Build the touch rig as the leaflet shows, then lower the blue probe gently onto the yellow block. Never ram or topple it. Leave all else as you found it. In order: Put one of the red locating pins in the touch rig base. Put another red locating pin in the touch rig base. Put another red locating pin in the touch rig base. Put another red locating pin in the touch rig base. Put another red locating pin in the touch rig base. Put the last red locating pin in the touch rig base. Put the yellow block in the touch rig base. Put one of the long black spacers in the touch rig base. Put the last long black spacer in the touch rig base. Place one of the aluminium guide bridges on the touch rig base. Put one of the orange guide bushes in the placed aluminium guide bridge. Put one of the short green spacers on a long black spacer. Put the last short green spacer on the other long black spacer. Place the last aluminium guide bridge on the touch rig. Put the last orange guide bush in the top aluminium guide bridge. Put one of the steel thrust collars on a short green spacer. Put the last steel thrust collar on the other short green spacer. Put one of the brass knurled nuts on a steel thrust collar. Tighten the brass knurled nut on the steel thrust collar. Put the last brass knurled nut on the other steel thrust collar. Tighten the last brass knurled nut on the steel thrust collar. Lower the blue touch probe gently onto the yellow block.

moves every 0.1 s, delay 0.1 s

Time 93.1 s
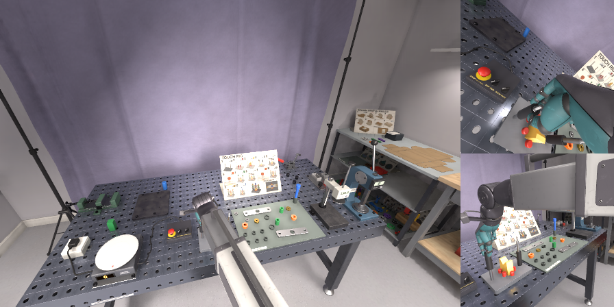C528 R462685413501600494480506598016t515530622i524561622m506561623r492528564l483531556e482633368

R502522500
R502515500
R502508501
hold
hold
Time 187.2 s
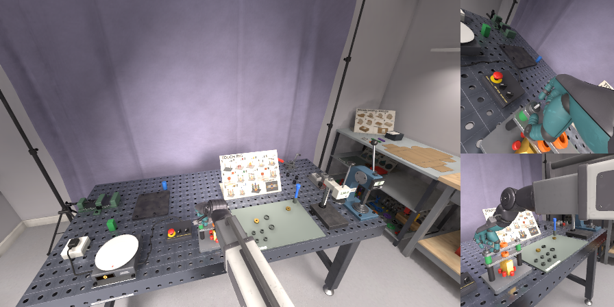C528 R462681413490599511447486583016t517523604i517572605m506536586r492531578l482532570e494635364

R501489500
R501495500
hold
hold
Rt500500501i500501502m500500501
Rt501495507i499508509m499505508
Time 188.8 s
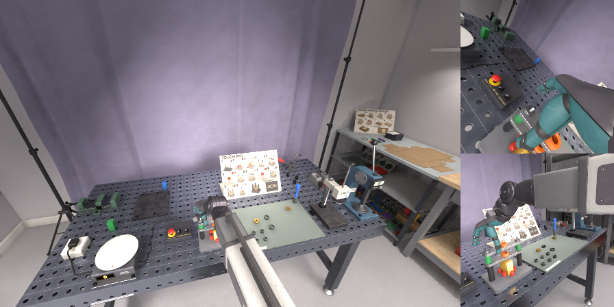C528 R463676414490599511447486583093t516493622i524602620m506602623r492531578l482532570e495630365

R525486524t500511500i500490503m500489500
R534488528t500511500i500489502m500489500
R541492529t500511500i500489501m500489500
R544497528t500509500i500489501m500489500
R547502526t500507500i500489500m500490500
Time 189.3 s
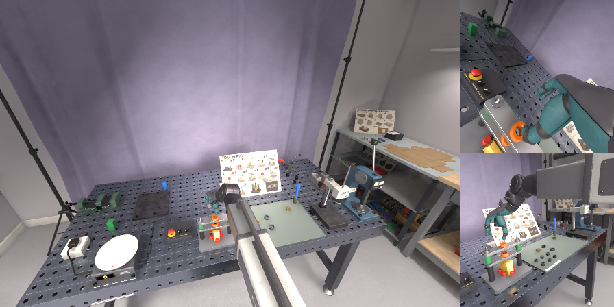C528 R480670428490599511446486583061t515509622i524586623m506585623r492531578l482532570e510626379

R548506524500502499500t500505500i500495500m500495500
R548508523500505496500t500505500m500496500
R547510521499507493500t500505500i500498500
R547512519498508491500t500499500i500496500m500496500r500500499
R547514519498509491500t500497500i500499500m500499500r499500500
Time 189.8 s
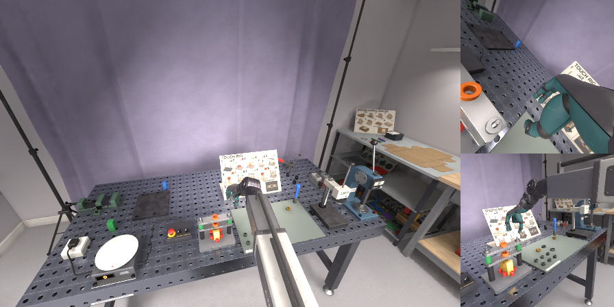C528 R506674440498599510452490587044t515518622i524578623m506576623r492531578l482532570e527628389

R546515518498509491500t500500499i500499500r499500500
R547517517498508492500i500499500r500500499
R547518517498506494500t500507499i500496500m500498499r501499498l501500499
R548518516499503496500t500502500i501500500m500501500r501500500l501500501
R548518515i500501500
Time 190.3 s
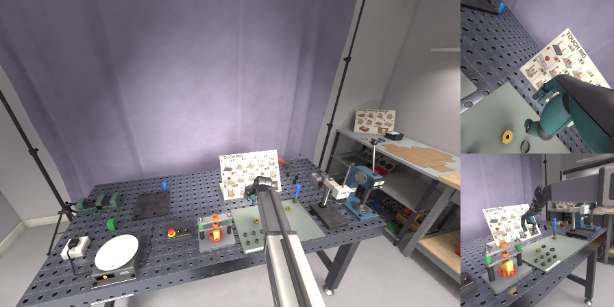C528 R529682449511599505463499593042t515518622i524575623m506575623r491531578l482532570e538633396

R547519514500501499500
R547519514
R546519514
R547520514
R548520514
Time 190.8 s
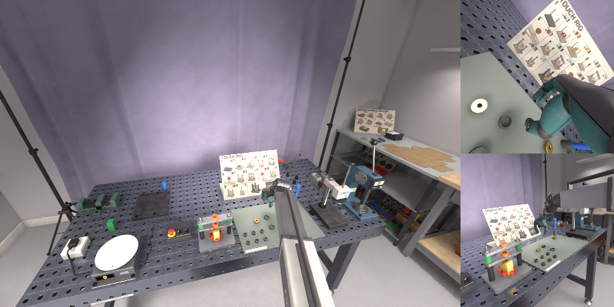C528 R558694457512599505464500593042t515519622i524576623m506576623r492532579l482532571e564643406

R547520513
R546519513
R543517512
R536514510
R527510508
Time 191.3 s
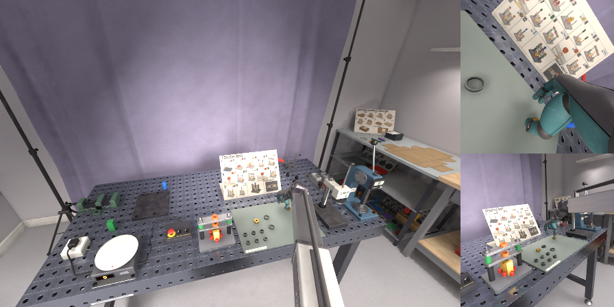C528 R581703463512599505464500593042t515519622i524576623m506576623r492532579l482532571e581651413

R516505505
R506502502
hold
hold
hold
hold
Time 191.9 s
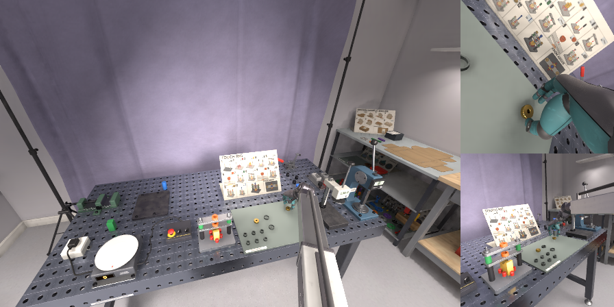C528 R589706466513599505464500593042t515519622i524576623m506576623r492532579l482532571e588653415

hold
hold
R499499500
hold
R499500500
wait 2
R500506500t500501500i500497500m500498500
R501512499t500504500i500494500m500495500
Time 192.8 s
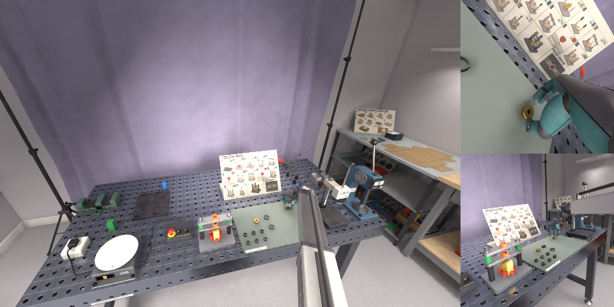C528 R589707465513599505464500593042t515519622i524576623m506576623r492532579l482532571e588654415

R501514499i500494500m500495500
R500512499t500504500i500494500m500495500
R500506500t500504500i500494500m500495500
Ri500494500m500495500
Rt500504500i500494499m500495500
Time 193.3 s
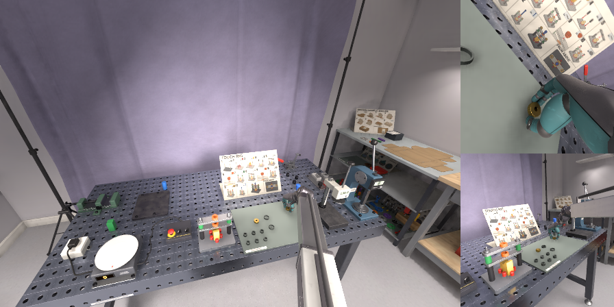C528 R589712465513599505464500593028t515525622i524567623m506569623r492532579l482532571e588658414

Rt500504500i500498500m500495500
Rt500499500m500494500
Rt500504499i500497500m500498499r499500499
Rt501511497i499493499m500495498r500499496l501500498
Rt501513497m500497498l501499496
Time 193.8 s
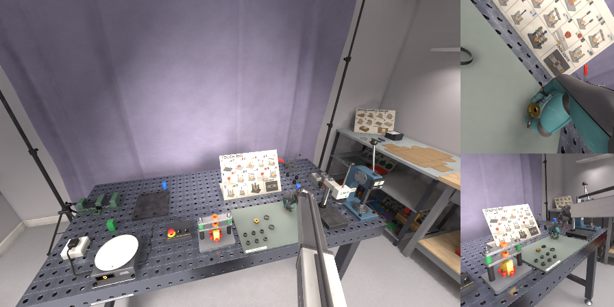C528 R589712465513599505464500593025t515524622i524564623m506565623r491532579l482532571e588658414

Rt501514497m500495498r500499496l502499496
Rt501514496i499494499r500499496l502499496
Rm500494498r500499496l502499496
Rr500499496l501499496
Rt501514495i499493498m499494497r500499496l501499496
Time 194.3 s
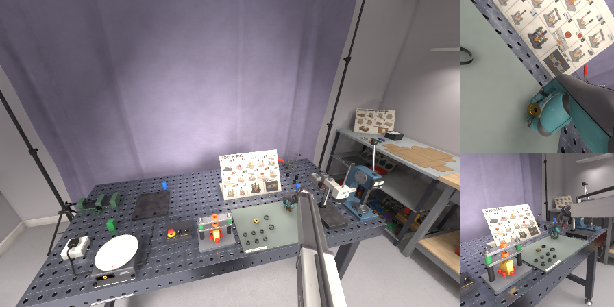C528 R589712465513599505464500593023t515526622i524564623m506565623r492530574l484530565e588658414

R500496500m499493497r500499496
R499492500500499500500t502514496r500499496l500500498
R497490499500498500500r500499496l500501498
R494488498500496500500
R487487494500492500500t501514496r500499496l500501499
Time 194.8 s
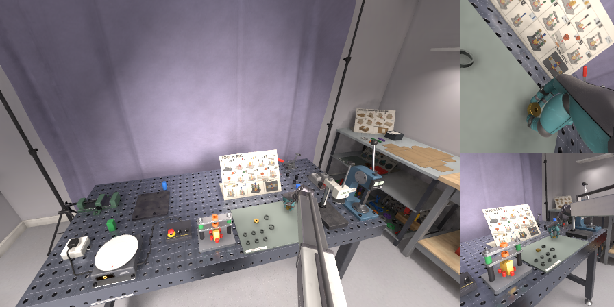C528 R588708465513599505462500593023t516526622i524564623m506565623r492529568l483530559e587655414

R480486490500489500500
R475483487500486500500t501515495i498492498r500500497l500501498
R470481486500483501500t501517495i498491498m500492497
R467481485499482501500t501518495i498490498r500501498
R467482484499482500500r500501498
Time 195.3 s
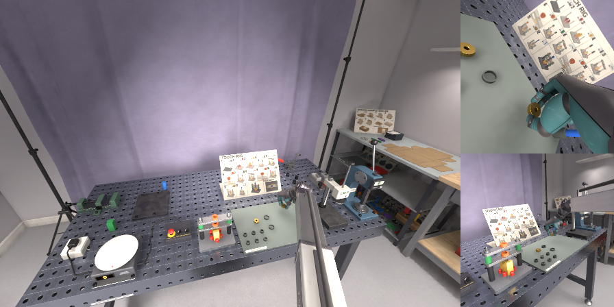C528 R575700458511599509440500580023t515526621i523564623m506565623r492528565l483531557e581647410

R467482484500482500500
R467483484500482501500
R467483484499482501500
R467483484499482501500
R466483484499482501500
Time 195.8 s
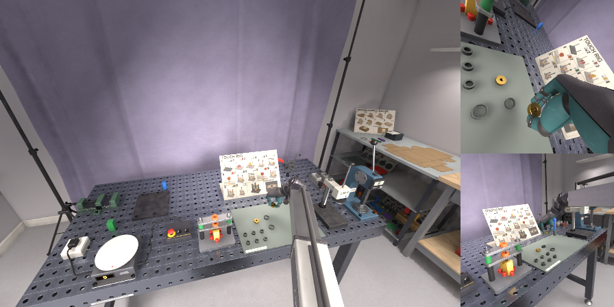C528 R557690449508599512417500555023t515527622i523564623m506565623r492529564l483531556e571638407

R467484484499482501500
R466484483499481501500
R466484484499482500500
R467485484499482500500
R466485484500482501500
